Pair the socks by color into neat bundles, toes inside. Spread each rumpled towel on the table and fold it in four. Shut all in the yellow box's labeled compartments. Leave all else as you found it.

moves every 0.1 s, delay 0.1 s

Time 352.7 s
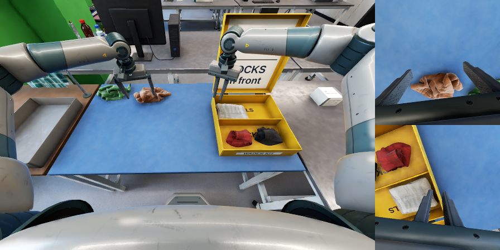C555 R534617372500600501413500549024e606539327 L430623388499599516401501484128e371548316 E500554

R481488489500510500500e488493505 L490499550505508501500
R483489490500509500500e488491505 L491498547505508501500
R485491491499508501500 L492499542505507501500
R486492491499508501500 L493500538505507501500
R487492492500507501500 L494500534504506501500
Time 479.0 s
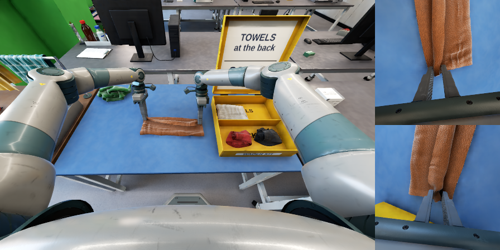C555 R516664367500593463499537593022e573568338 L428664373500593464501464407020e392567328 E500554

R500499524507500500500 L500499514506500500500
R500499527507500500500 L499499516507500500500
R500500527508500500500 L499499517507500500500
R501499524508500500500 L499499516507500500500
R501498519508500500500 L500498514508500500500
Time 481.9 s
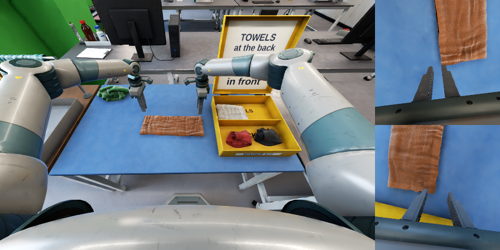C555 R515655383500599487493513599052e576558338 L426655385500599487498487401020e384559324 E500554

R502493493502488502500 L495493498501505500500
R501493493501488502500 L495493498501505499500
R501494493501487502500 L494492498501505499500
R501494492502487502500 L493491498501506499500
R501494491502486503500 L492490498502507500500
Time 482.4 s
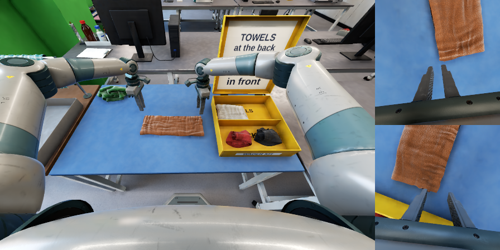C555 R516653380499599489475510596052e580556338 L424653384500599488490488401020e382558323 E500554

R502494491502485503500 L491489498502507500500
R502494490502484503500 L490489498502507499500
R501495490502483503500 L489488499501507499500
R501495490502482503500 L487488498501508499500
R501496490502481503500 L486486499502508499500
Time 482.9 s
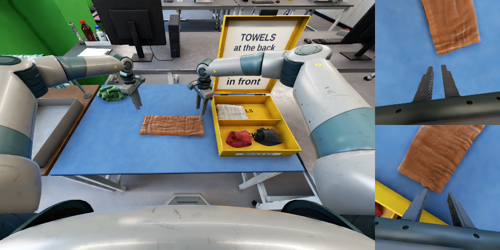C555 R516651377497600492453506588052e585555337 L419648384500600490480490403020e377555320 E500554

R501496489503480503500 L484485499502509499500
R501497488503480503500 L483483499502509499500
R501497487503479503500 L482483499502511500500
R501499487502479503500 L481482499502514500500
R501500487503478503500 L479481499502517500500
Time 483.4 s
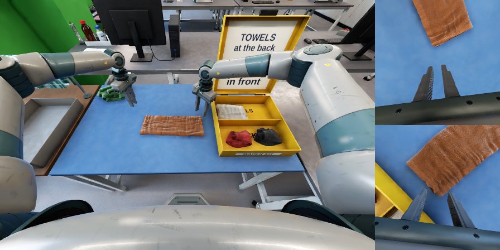C555 R516650372495600495429500570052e590554335 L412642384500600494465494406020e372552316 E500554

R500501486503478503500 L477480499502520499500
R501502485503478502500 L474478500502521499500
R500502484503478502500 L472477500501522499500
R500504484503479502500 L471476500501522500500
R501505485503479502500 L471476500502521500500
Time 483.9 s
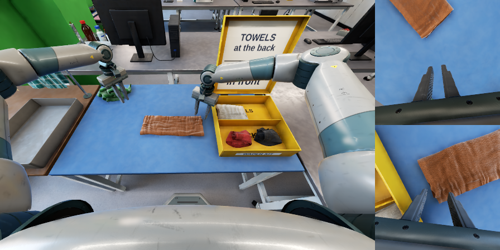C555 R516651367493600497410495544052e594555334 L401634384499600496439496421020e366549311 E500554

R501506486503480502500 L471477500502520500500
R501506487503480502500 L471477499502520500500
R500506488502481502500 L472478500501519500500
R501506490502482501500 L474479500502519499500
R501507492502483501500 L477481500501517499500
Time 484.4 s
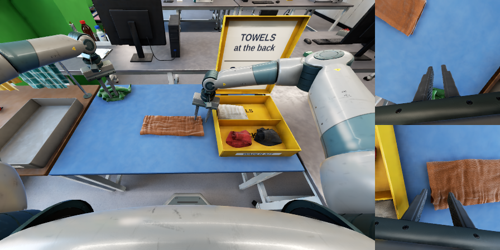C555 R516654362491600499402491516052e597557333 L389625385500600499419499442020e360546305 E500554

R501507494502484501500 L478483500501516500500
R501507496502488501500 L481484500501515500500
R501507497501492501500 L482485500501515500500
R501509497501496501500 L484486500501514500500
R500511497 L485487501500513500500
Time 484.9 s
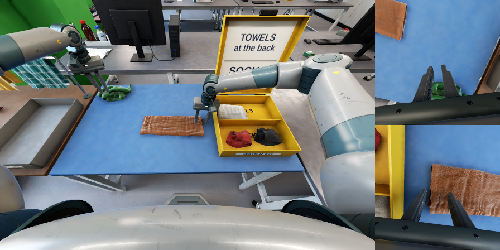C555 R516657360490599500401490500052e598559332 L380619385500600500408500462020e357545302 E500554

R500513498e495507502 L487488501500512500500
R500514498 L488489501500512501500e504497503
R500513499 L488490501500512501500
R501512498 L489489501500511501500
R501509499 L493492500500507500500
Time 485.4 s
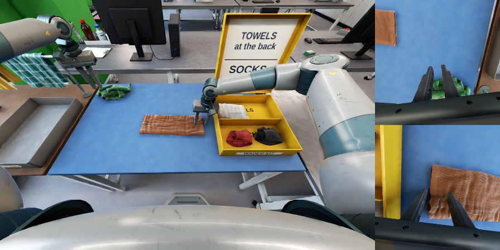C555 R516661360489599500401489499052e597560332 L374612386500600500402500479020e358541302 E500554

R501505499
hold
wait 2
R501500499
R501502499
R500503499 L501498499
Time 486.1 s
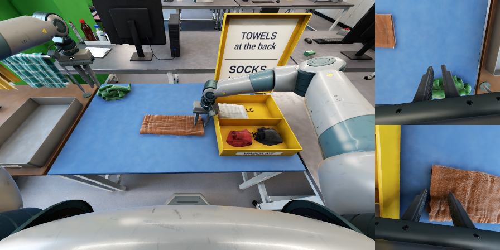C555 R516663360489599500401489499052e597562333 L373612386500600500402500481020e358541302 E500554

R500504499
R500503499
R500504498
R500503498
R500504498
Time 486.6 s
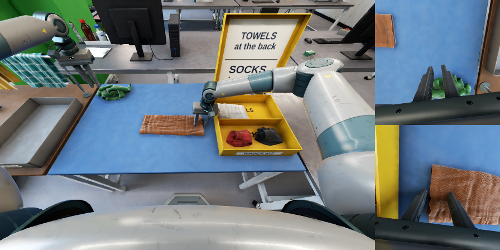C555 R516665360489599500401489499052e596563333 L373612386500600500402500481020e358541302 E500554

R501503499
R501504499
R501504499
R500504499
hold
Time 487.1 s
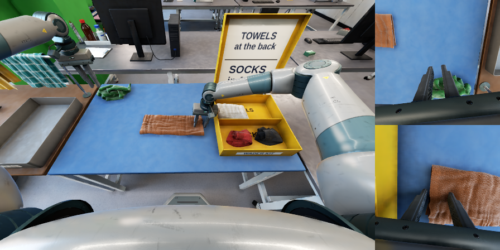C555 R516666360489599500401489499052e596564333 L373612386500600500402500481020e358541302 E500554

hold
hold
R501503499500500500492
hold
R500502499500500501492
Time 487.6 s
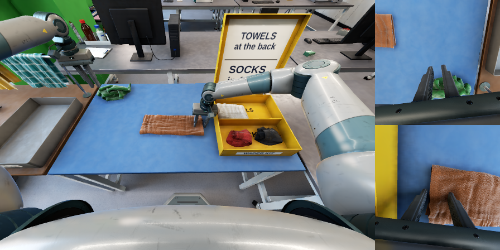C555 R516666360490599500401490499044e595564333 L373612386500600500402500481020e358541302 E500554

R501502499500500501492
R502502499500500500492
R502503499500500499492
R502503499500500499492
R502503499500500499492
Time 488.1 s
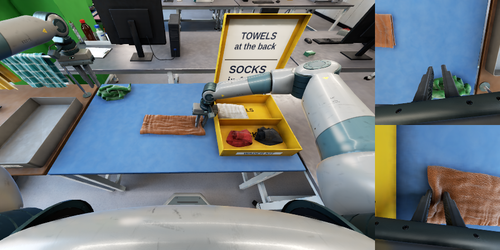C555 R515666360489599500401489499025e596564333 L373612386500600500402500481020e358541302 E500554

R503503499500500499492
hold
R503503499500500499492
hold
R503503498500500499494
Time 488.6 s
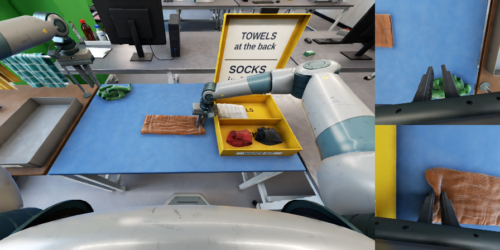C555 R515665360489599500401489499014e596564333 L373612386500600500402500481020e358541302 E500554

hold
R502503498500500500495
hold
hold
hold
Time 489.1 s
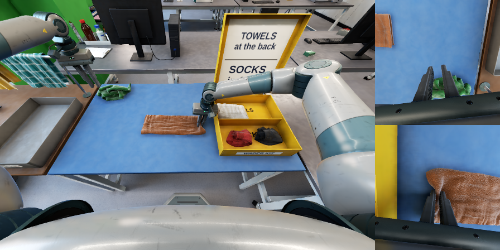C555 R516665360489599500401489499010e596563333 L373612386500600500402500481020e358541302 E500554

R502503498499500499496
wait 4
R502502499
hold
hold
R501503498
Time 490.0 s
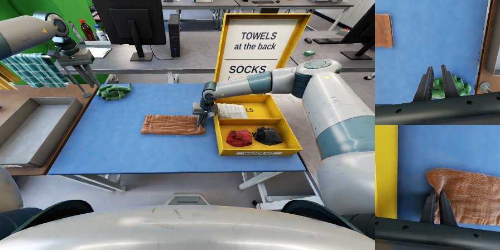C555 R516665360489599499401489499010e596563333 L373612386500600500402500481020e358541302 E500554

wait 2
R498495499500500499500
R495491499500500498500
R492486499500500497500
R490484498501500497497
R488481499501500497497
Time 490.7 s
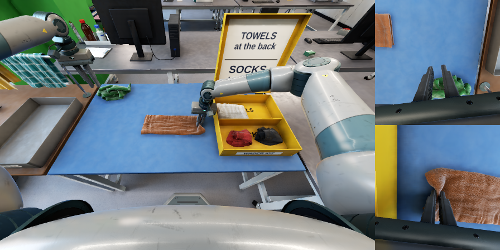C555 R514662360491600499400491499008e593561334 L373612386500600500402500481020e358541302 E500554

R487480499501500497497
R485480499
R485480499500500497500
R482479499
R480478499500500497500
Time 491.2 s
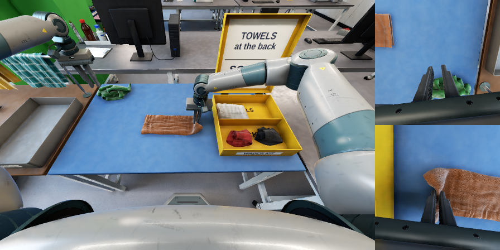C555 R508654360495600500400495499008e586556336 L373612386500600500402500481020e358541302 E500554

R478478499500500497500
R476478499500500496500
R474479499500500496500
R472480499500500495500
R469481499500500495500
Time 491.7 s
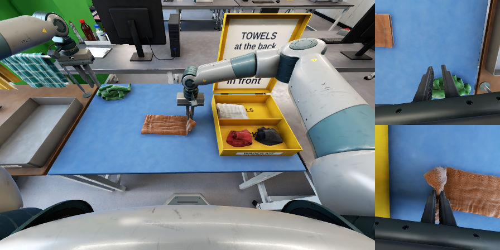C555 R498646360500600500400500499008e574550339 L373612386500600500402500481020e358541302 E500554

R467481498500500494500
R465483498500500494497e449490503
R463484499500500494500
R463488499501500494500
R462492499501500494500
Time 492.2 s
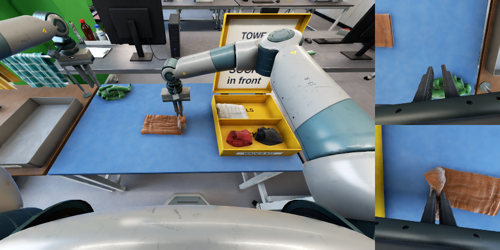C555 R483639360509600500400509499008e554546340 L373612386500600500402500481020e358541302 E500554

R462497499501500494500
R462502499500500493500
R462506498500500493500
R463509498500500493500
R465511499501500494500
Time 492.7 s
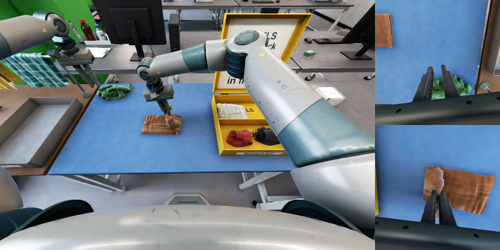C555 R467639359518598500402518499008e531549337 L373612386500600500402500481020e358541302 E500554

R467513499501500494500
R470514499501500494500
R472514499501499494500
R476514498501499495500e460544479
R485512498501499496500e473554483
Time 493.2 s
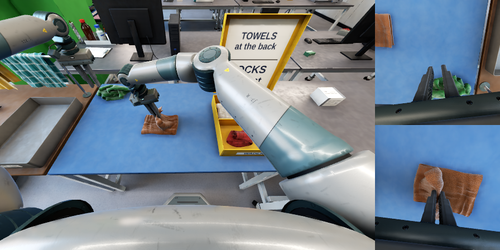C555 R453645360527596500404527499008e511558329 L374612386500600500402500481020e358541302 E500554

R494508498e488553488
R501504500501501498500e494533491
Re495517494
hold
hold
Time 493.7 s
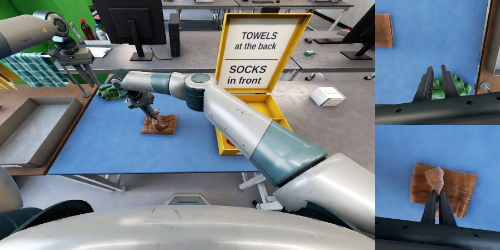C555 R450647359530595500405530499008e508572326 L374611386500600500402500481020e358541302 E500554

hold
hold
R497503499500500503500
R491508499500500507500
R484514498500500512500
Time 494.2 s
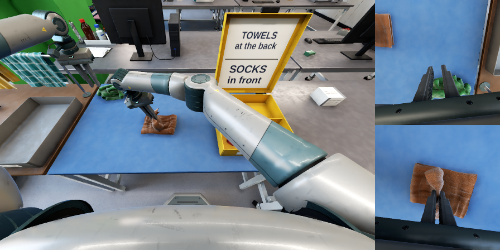C555 R449648360528596501404528499008e509572326 L374611386500600500402500481020e358541302 E500554

R481518498500500514500
R481521499500500513500
R482522499500500511500
R486521499500500508500
R489518499500500507500
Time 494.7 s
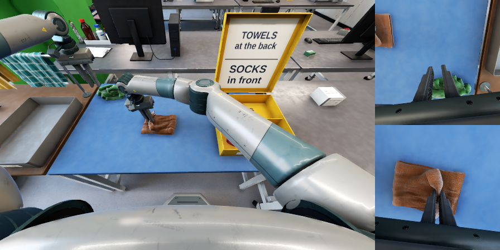C555 R441656359512599500401512499008e512578326 L374611386500600500402500481020e358541302 E500554

R494511498
hold
hold
R501499499
R501499499500500501500
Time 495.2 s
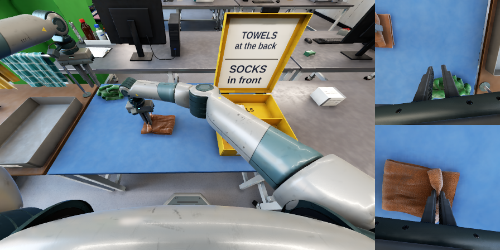C555 R439660359507600500400507499008e512580326 L374611386500600500402500481020e358541302 E500554

hold
R501499499500500501516
hold
hold
hold
hold
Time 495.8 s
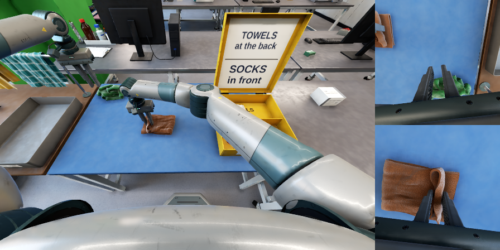C555 R439660359507600500400507499024e513580326 L374611386500600500402500481020e358541302 E500554

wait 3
R497499499500500502500
R492499499500500504500
R488499499500500506500
R485499498500500506500
R483499498500500507500
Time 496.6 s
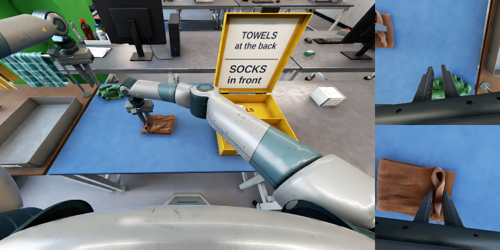C555 R435660359502600500400502499024e512581326 L374611386500600500402500481020e358541302 E500554

R480499498500501508500
R477499499500501510500
R474499499501500511500
R474499499501500512500
R476498499501500511500
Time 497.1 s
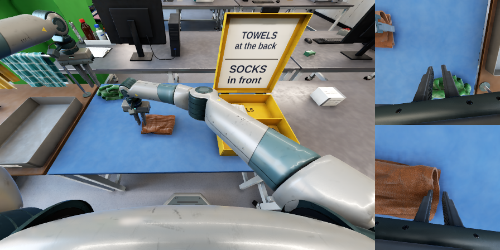C555 R425660359488599500401488499024e511583325 L374611386500600500402500481020e358541302 E500554

R484495499500500508500
R492492499500500505500
R497487499
R500483499
R501480500
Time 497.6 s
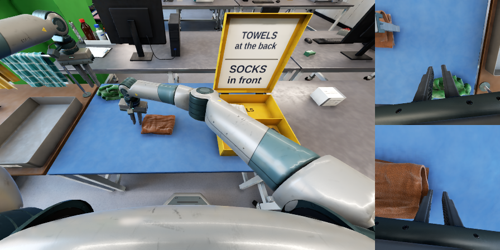C555 R421657359481598500402481499024e512582325 L374611386500600500402500481020e358541302 E500554

R501479500
R501479500
R501481499
R501486499
hold
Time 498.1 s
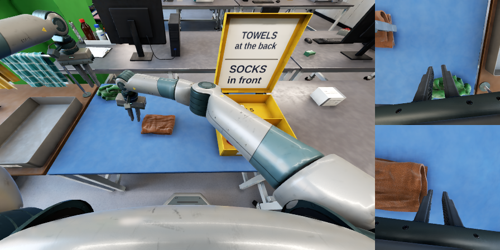C555 R421650360481598500402481499024e513578327 L374611386500600500402500481020e358541302 E500554

hold
hold
R511496499500500500532
R522494499500500499500
R532492500e529503511
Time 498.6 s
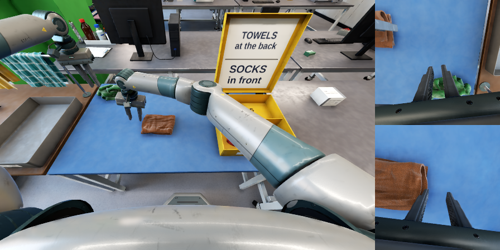C555 R423648360481598500402481499056e516578328 L374611386500600500402500481020e359541302 E500554

R537493500500500499500
R542494500500500499500
R546495500500500498500
R551496500
R556498500499500498500
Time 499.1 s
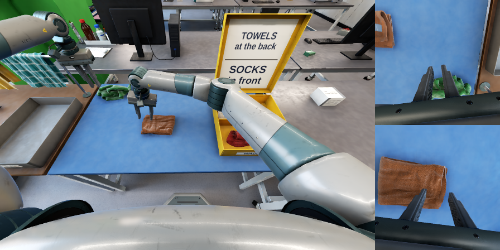C555 R440647360483599501401483499056e533579334 L373612386500600500402500481020e358541302 E500554

R562502501499500498500
R565505501499500498500
R561510500
R551513499500499498500
R534518499e524513497
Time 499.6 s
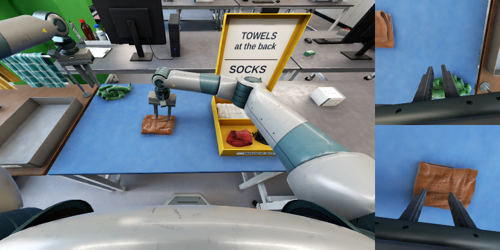C555 R465650361485599500401485499056e556581337 L373611386500600500402500481020e358541302 E500554

R518521499e510514496
R507526499e500518495
R503528499
R502522499
hold
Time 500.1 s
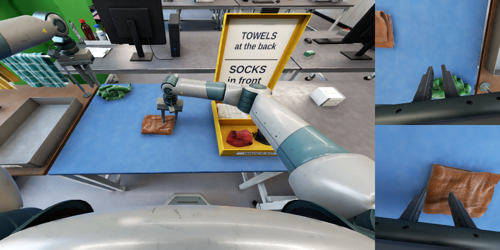C555 R469660361486599500401486499056e560587335 L373612386500600500402500481020e358541302 E500554

hold
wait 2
R500499499
R500501499
R500502499
R500503499
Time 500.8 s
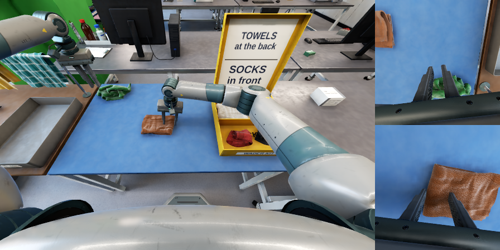C555 R469661361486599500401486499056e559588335 L373611386500600500402500481020e358541302 E500554

R500503499
R501503499
R501504499
R501504499
R500504499
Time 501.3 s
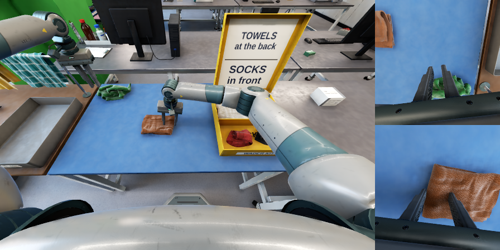C555 R469663361486599500401486499056e559589334 L373611386500600500402500481020e358541302 E500554

R500504499
hold
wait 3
R501502499
hold
hold
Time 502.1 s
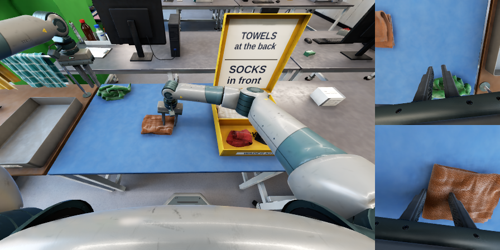C555 R469664362486599500401486499055e559589334 L373611386500600500402500481020e358541302 E500554

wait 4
R501501499500500500492
R501502499
R501502499500500500492
hold
R502503499500501499492
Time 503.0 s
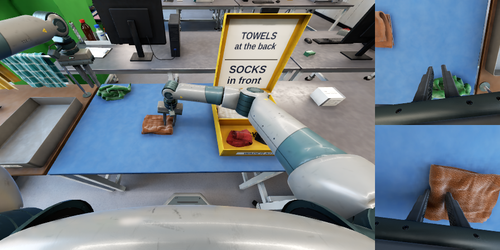C555 R468664362485599500401485498040e559590334 L373612386500600500402500481020e358541302 E500554

hold
R502503499500500499492
hold
R503503499499500499492
hold
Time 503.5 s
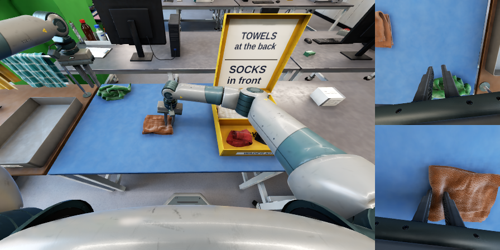C555 R468664362485599500401485499022e559590334 L373611386500600500402500481020e358541302 E500554

R503503498500500499492
hold
R503503498500500499492
hold
hold
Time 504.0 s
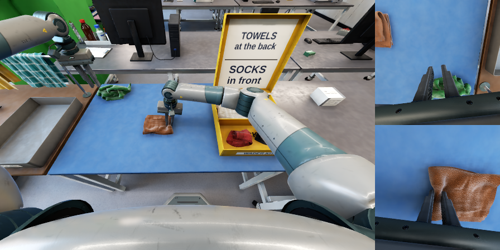C555 R468664362485599500401485499017e559589334 L373611386500600500402500481020e358541302 E500554

hold
R503504499500500499492
hold
hold
R503503498
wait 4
R500493499
R500486499500500498500
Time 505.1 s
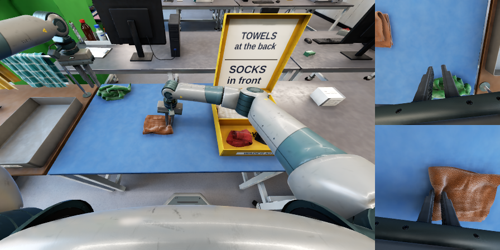C555 R468664362486599500401486499016e559589334 L373611386500600500402500481020e358541302 E500554

R498478499500499497500
R497474499
R496470498500499498500
R496469498500500498500
R495467499500500498500
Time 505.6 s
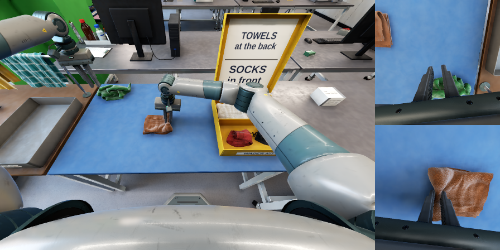C555 R467655361489599500401489499015e556582336 L373611386500600500402500481020e358541302 E500554

R494466499500500498500
R493465500500500498500
R492464500500500498500
R492461501500500497500
R492459501
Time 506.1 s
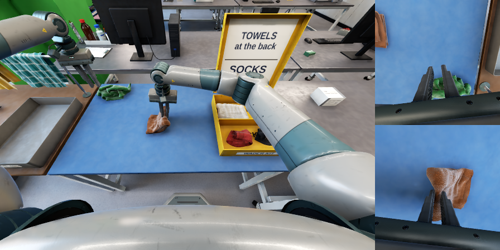C555 R464641362492600500400492499015e551573338 L373611386500600500402500481020e358541302 E500554

R494457501500500497500
R498456502500500497500
R504452502500500497500
R511448504500500497500
R517447505500500497500
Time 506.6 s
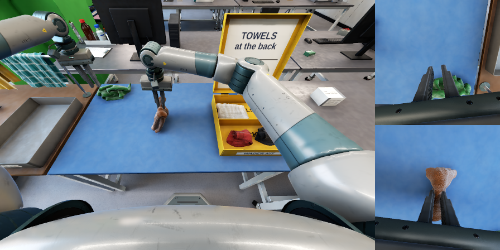C555 R462623363496600500400496499015e547561339 L373612386500600500402500481020e358541302 E500554

R522450506500500497500
R526457508500500497500
R530465508
R535471510e524475500
R542475512e530477500
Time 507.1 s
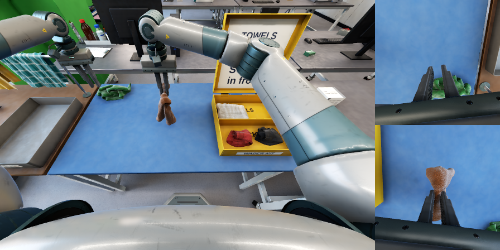C555 R472604366500600500400500499015e554549340 L373611386500600500402500481020e358541302 E500554

R548478514
R554481514
R557484514
R559486515
R558489514
